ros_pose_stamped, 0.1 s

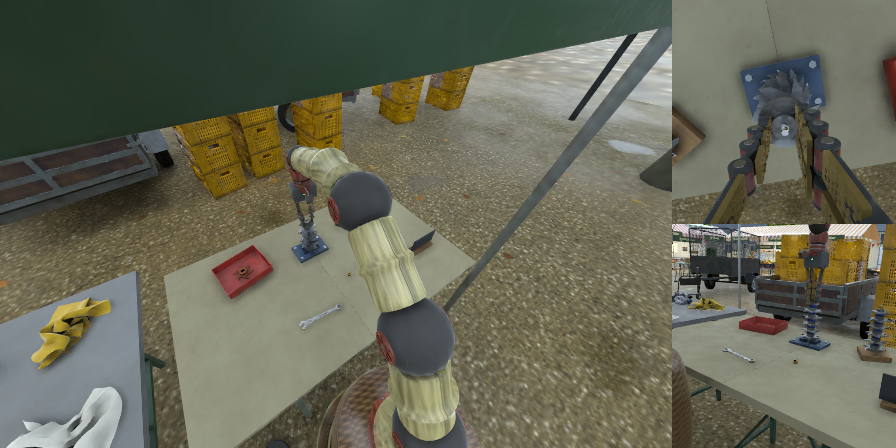R 740 121 203, 0 0 -100, -17 99 0, 23. Base. Camera 59 173 859, 68 -18 -71, -25 -97 0
pose: {position: {x: 0.7403, y: 0.1213, z: 0.2029}, orientation: {x: -0.086, y: 0.996, z: 0.001, w: 0.002}}
gripper: {position: 0.0228}
base: {forward: 0.0000, left: 0.0000, turn_left: 0.000}

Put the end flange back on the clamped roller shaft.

pose: {position: {x: 0.7403, y: 0.1211, z: 0.2005}, orientation: {x: -0.086, y: 0.996, z: 0.001, w: 0.002}}
gripper: {position: 0.0350}
